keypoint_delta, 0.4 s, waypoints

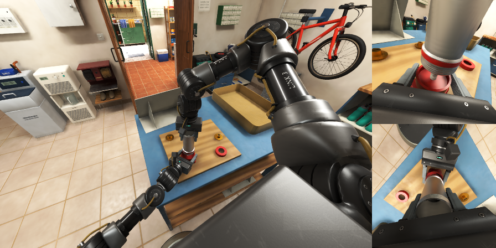R 13 479 406, 0 100 0, -100 0 9, 58. L 18 619 414, 48 25 84, 87 0 -50, 73. Base. Camera 1507, 0 69 73, 100 0 0

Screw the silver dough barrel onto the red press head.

R500525500490501501510500499 L500500500492500504509500494 B500500500
